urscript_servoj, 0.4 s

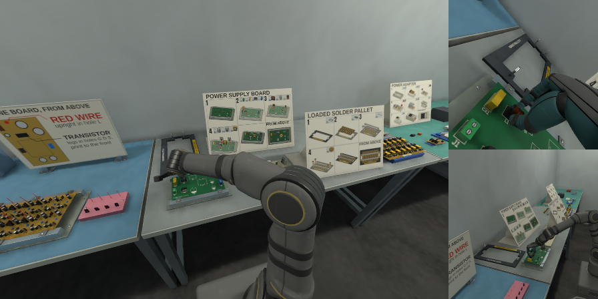R joints -148 -18 -111 104 -56 45 64, 503 185 49, 6 -1 -100, 100 -1 6, 4, tips 13 27 104, 13 51 106, 6 37 55. Torso joints 340. Base. Camera 24 136 528, 78 -21 -60, -26 -97 0
servoj([-2.5824, -0.3054, -1.9444, 1.8216, -0.9706, 0.7818, 1.1122])
rq_move(243)
set_thumb([0.013, 0.027, 0.104])
set_index([0.013, 0.051, 0.106])
set_middle([0.006, 0.037, 0.055])
set_torso([0.340])
set_base([0.000, 0.000, 0.0000])

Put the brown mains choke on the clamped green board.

servoj([-2.5866, -0.3092, -1.9486, 1.8231, -0.9763, 0.7807, 1.1173])
rq_move(239)
set_thumb([0.013, 0.026, 0.105])
set_index([0.013, 0.052, 0.106])
set_middle([0.006, 0.037, 0.054])
set_base([0.000, 0.000, 0.0002])
